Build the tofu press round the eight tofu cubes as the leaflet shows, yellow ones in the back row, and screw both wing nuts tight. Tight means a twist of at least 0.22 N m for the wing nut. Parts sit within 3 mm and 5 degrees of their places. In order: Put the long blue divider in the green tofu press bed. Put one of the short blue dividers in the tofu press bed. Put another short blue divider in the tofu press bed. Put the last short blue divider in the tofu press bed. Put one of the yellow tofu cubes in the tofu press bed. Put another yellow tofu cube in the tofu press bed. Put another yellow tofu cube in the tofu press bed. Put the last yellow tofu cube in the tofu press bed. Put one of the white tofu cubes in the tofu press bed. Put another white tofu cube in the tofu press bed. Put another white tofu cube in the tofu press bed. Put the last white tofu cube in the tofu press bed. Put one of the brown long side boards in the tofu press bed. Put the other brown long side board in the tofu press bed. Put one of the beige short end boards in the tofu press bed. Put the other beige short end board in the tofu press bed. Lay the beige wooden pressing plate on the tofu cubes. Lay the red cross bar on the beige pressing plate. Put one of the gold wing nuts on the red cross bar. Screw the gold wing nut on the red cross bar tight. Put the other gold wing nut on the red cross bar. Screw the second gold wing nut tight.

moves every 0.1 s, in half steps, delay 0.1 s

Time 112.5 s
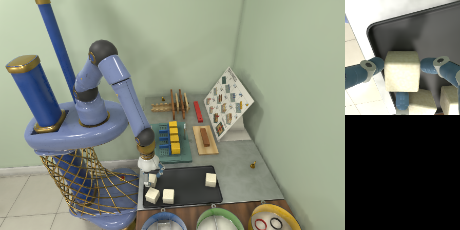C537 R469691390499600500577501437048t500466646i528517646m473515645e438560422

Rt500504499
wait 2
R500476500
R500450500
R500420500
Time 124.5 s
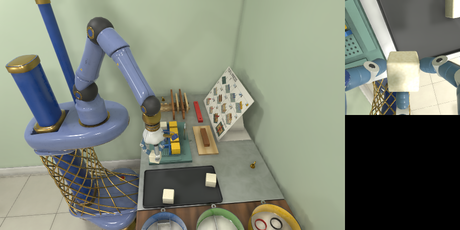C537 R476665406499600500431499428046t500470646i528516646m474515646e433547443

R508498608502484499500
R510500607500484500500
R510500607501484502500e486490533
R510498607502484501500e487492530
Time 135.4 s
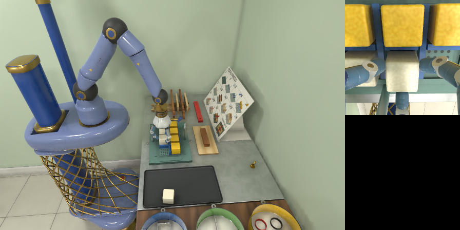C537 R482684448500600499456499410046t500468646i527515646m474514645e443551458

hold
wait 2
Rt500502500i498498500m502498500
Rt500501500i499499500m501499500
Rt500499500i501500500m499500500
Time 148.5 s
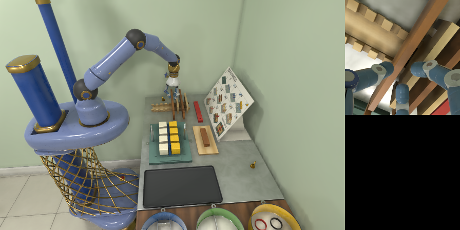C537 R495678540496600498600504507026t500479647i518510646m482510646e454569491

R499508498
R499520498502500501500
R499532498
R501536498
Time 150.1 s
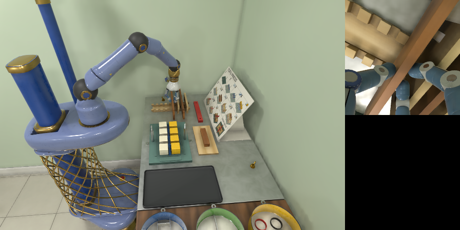C537 R496686540495600499600505507017t500482647i515508647m487508647e457573492

Rt500515492i483490489m516490489
Ri488491493m512490492
Rt500516492i493491495m508491494
Rm506490495
Ri494490495
hold
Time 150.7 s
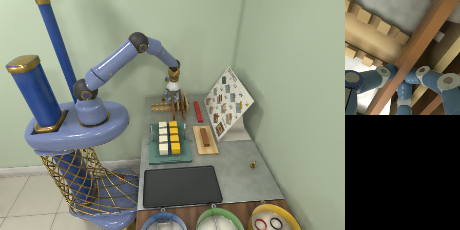C537 R495686540495600499600505507007t500484646i507507643m494507643e457573492

hold
R499476498i495489495m505489495
R499448498e491476482
R501424487e484462471
R504416470t500515493i490492493m510492493
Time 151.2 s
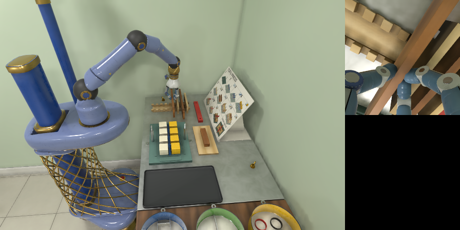C537 R496679540495600499600505507007t500484647i507507643m493507643e455570490

R508436438501500502500
R511466408
R513488393
R513492391
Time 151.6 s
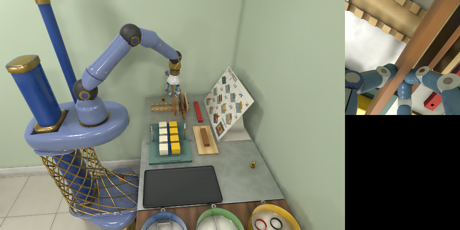C537 R497668525495600500600505507007t500484647i506507643m494507643e451561481

R513494391
R514494389
R512494389
R512492389
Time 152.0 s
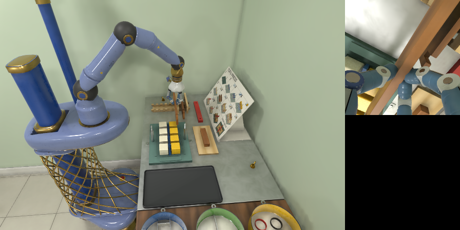C537 R500667502495600500600505507007t500485647i506507643m494507643e449556469

R512492389
R514494389499500502500
R514494389
R514494391498498501500e492500448
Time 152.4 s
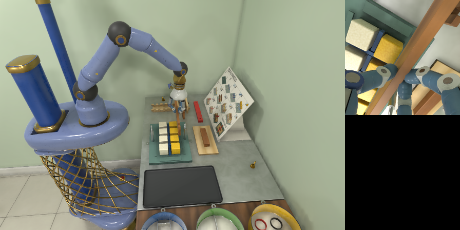C537 R503666479494600500600506507007t500485647i506507643m494507643e446554458

R511494394
R509500402498500501500
R508518436
R505532474
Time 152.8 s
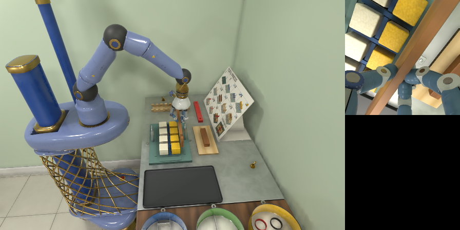C537 R505666458493600500600507507007t500485647i506507643m494507643e445554448

R501526496
hold
hold
hold
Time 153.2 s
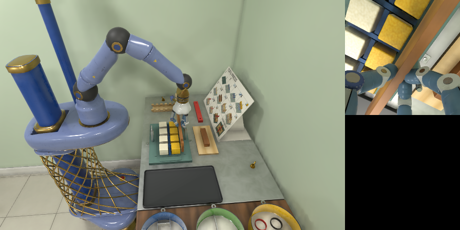C537 R505670457493600499600507507007t500485647i506507643m494507643e447556446

R500510500501500498500
R502522499
R501528498501500498500
R502528499
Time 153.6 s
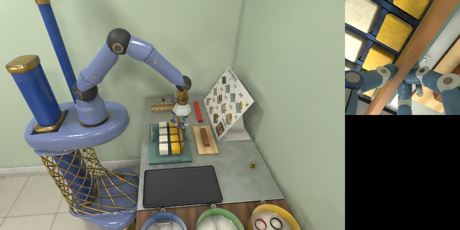C537 R505673457494600500600506507007t500485647i506507643m494507643e448557446

R498526501
R498522501
R500512500
hold
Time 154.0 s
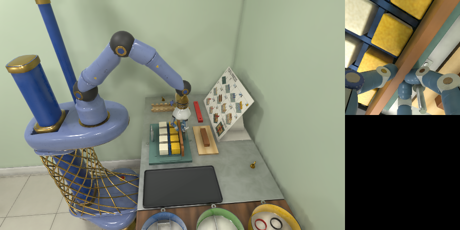C537 R505679457495600500600505507007t500485647i506507643m494507643e450560446

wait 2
R498506501501500502500
R498514501499500504500
R498518501499500504500
R500514500
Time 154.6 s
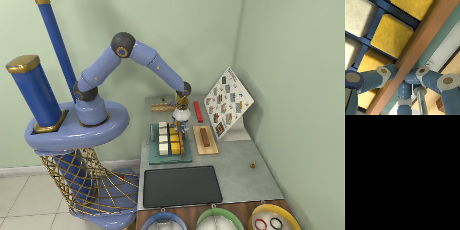C537 R505680457493600500600507507007t500485647i506507643m494507643e452561446

R500512500
R500510500
R500506500
hold
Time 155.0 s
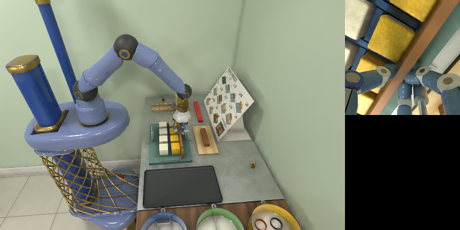C537 R505683457492600500599508507007t500485647i506507643m494507643e453563446

R500500500
hold
Rt500511495i493493495m507493495
Rt500504498i498498498m502498498
Rt500499500i501500500m499500500
Rt500499500i501501500m499501500
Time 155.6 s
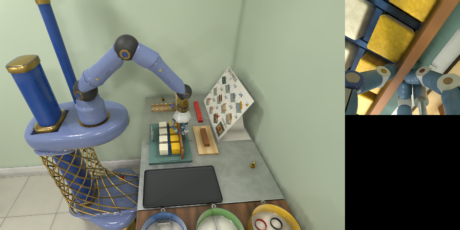C537 R505683457493600500599507507008t500484647i507508643m493508643e453563446

Rt500498500i502501500m498501500
Rt500498500i502501500m498501500
Rt500497499i503501500m497501500
hold
Rt500499500
R500500500
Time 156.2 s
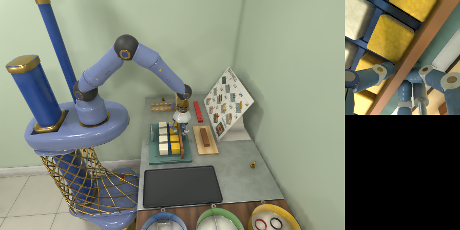C537 R505684457493600500599507507016t500480646i510509643m490509643e453563446

Ri502500501m498500501
Ri504500502m496500502
Ri506501502m494501502
Ri505501502m495501502
hold
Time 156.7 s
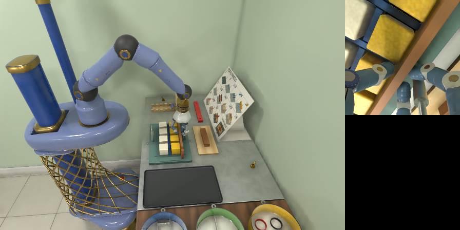C537 R505684457493600500599507507021t500480647i514510645m486510645e454563446

R500496500i502500501m498500501
R500478500i502500501
R496458501t500499500m498500501
R477448514
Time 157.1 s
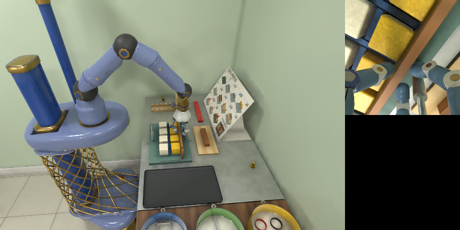C537 R505681457493600500599507507024t500480647i517510646m483510646e453562446

R457452532m499500500
R450470561
R457488588
R484500605e505498542
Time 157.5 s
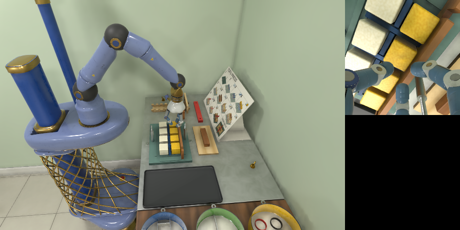C537 R497673466493600500600507507025t500479647i518510647m482510647e445554450

R509500613e522514546
R524500616500502500500e530522550
R527500617
R526500615
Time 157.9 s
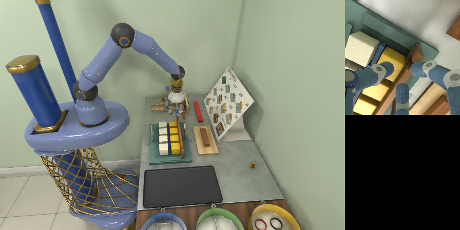C537 R499673489493600499600507506025t500479647i518510647m482510646e448556460

R526500613
R526500615
R526500615
R524500616
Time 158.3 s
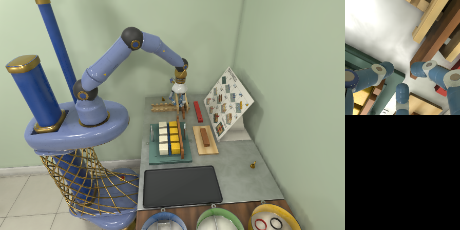C537 R504673510493600499600507506025t500479647i518510647m482510646e454563472

R524500614
R524504607
R523510593
R515524556501500496500
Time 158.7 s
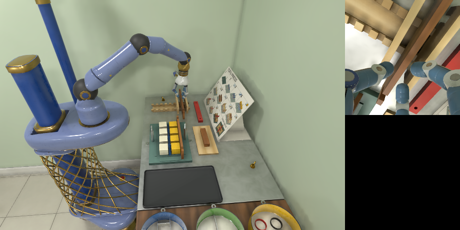C537 R510673536493600498600507506025t500479647i518510647m482510646e459573487

R506532521
R501524502
hold
R500502500500500500500
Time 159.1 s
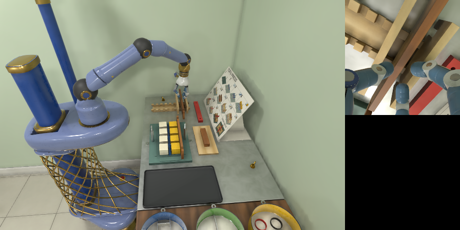C537 R511678541494600499600506507025t500479647i518510647m482510646e460580493

hold
hold
R501514498
R501528496
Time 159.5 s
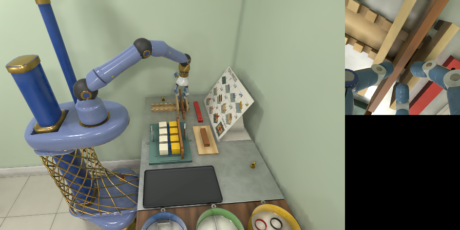C537 R511679542494600499600506507025t500479647i518510647m482510646e461580493

R501536498
R499532498
R500518500
R500506500
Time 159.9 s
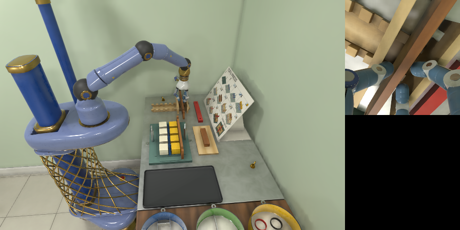C537 R511686541494600498600506507025t500479647i518510647m482510646e462583493

hold
Rt500503500i497498500m502499500
Rt500506500i495497500m504498500
hold
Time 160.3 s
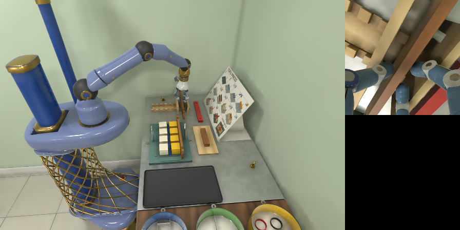C537 R511686541495600498600506507023t500480647i517510647m483510646e462584494

Rt500506500i495497500m504498500
Rt500500499i500500499m504497500
Rt500505498i495496497m504497498
Rt500510495i489492493m510493494
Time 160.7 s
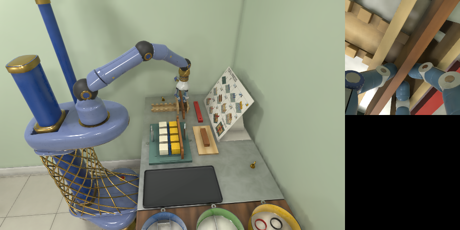C537 R511686541494600498600506507017t500483647i513509647m487508647e462584494

Rt500516492i484489490m514491490
Rt500516492m513490491
Rt500517492i491490494m508491494
Rt500516492m506491495
Ri493489494m506490495
Ri494489494
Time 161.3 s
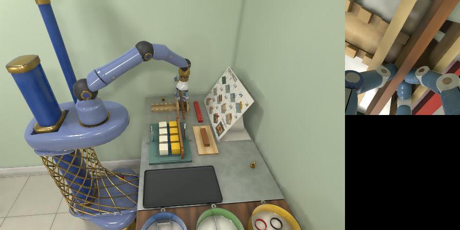C537 R511686541494600498600506507007t500484647i506507644m493507643e462584494

R500494500
R500474500i495488494m505489495
R499446498e492474486
R497418497500504500500
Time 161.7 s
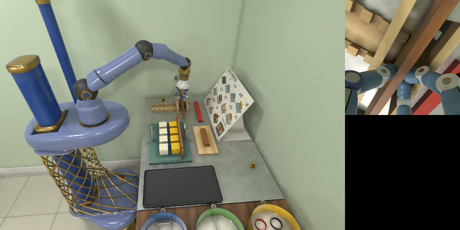C537 R511683541494600499600506507007t500484647i506507644m493507644e462583493

R493404489500510500500t500515492i489491492m510492493
R478422473498532501500
R464452451498556499500
R457478439498568499500
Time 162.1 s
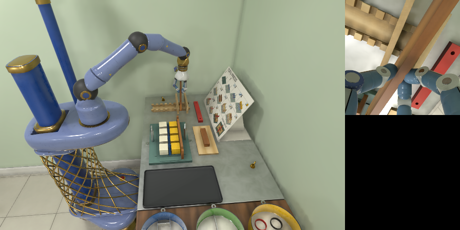C537 R508666537495600499599505491007t500484647i506507644m493507643e457572489

R454492436498572499500
R454498438498572501500
R455500438498572501500
R454498438498570501500
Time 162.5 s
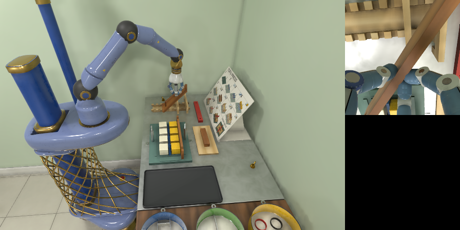C537 R499665524497600500582503442007t500484647i506507644m493507643e448559483

R454498438498570499500
R454498438498572499500
R456498437500572500500
R458498437500570500500
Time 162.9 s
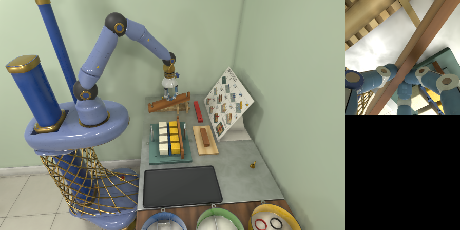C537 R489665511498600501542501409007t500484647i506507644m493507643e438550480

R462498434500570500500
R464498433500570500500
R468498432500570500500
R473500431500570500500
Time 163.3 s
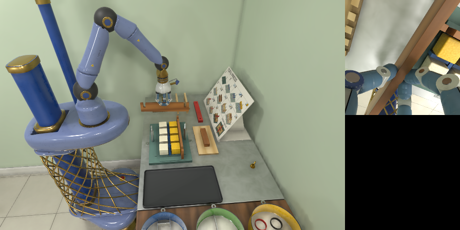C537 R482665497500600502492502400007t500484647i506507644m493507643e429544476

R477500429500570500500
R481498427500572500500
R484498424502572499500
R486500423502570499500
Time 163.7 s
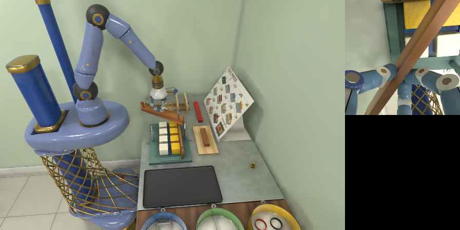C537 R477665482502600503444503417007t500484647i506507644m493507643e423541472

R488500424501570498500
R486498425502570499500
R486498425502570499500
R489500426502568499500
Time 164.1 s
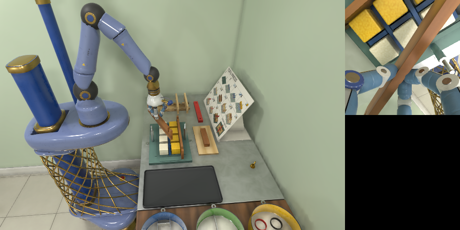C537 R474664467504600503410506456007t500484647i506507644m493507643e420539468

R490506432502564499500e501498479
R492522455502542499500
R494536479500520500500
R499528496
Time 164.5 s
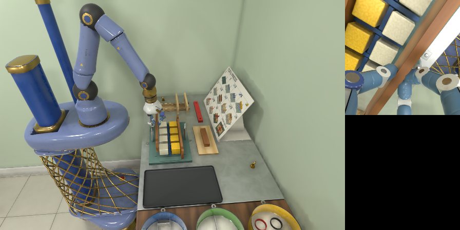C537 R472668455506600503401506492007t500484647i506507644m493507643e421539464

hold
R499498498
hold
R500500500
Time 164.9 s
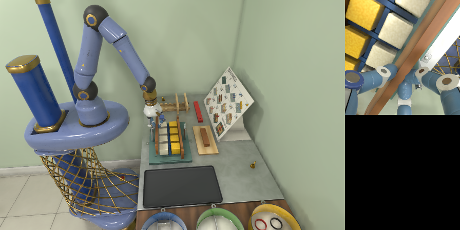C537 R472670455506600503400506493007t500484647i506507644m493507643e424540465

R500510500499498502500
R500520500497496505500
R500526500
R500528500
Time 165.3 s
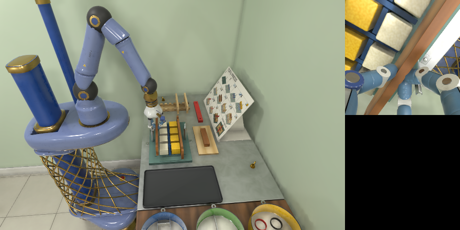C537 R472673455504600501400504492007t500484647i506507644m493507643e427541465

R499526498498500501500
R500520500
R500512500
hold
